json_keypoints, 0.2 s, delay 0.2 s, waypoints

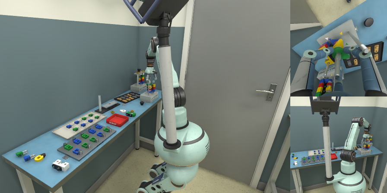R 326 -440 162, -2 0 -100, 86 51 -2, 31, tips 0 -23 145, 20 11 146, -21 12 146. Base. Camera -291 897 597, 41 -84 -36, -89 -45 3
{"arm": {"points": [328.4, -439.3, 282.0, 304.2, -452.6, 162.5, 347.7, -426.6, 161.6], "thumb": [0.0, -23.0, 145.4], "index": [19.9, 11.1, 145.9], "middle": [-21.3, 11.8, 146.3]}, "base": [0.0, 0.0, 0.000]}

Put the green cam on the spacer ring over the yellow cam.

{"arm": {"points": [328.5, -439.4, 284.6, 300.3, -454.9, 165.2, 351.5, -424.2, 164.1], "thumb": [0.0, -27.0, 145.6], "index": [23.3, 13.4, 146.1], "middle": [-24.9, 13.5, 146.5]}, "base": [0.0, -0.6, 0.000]}
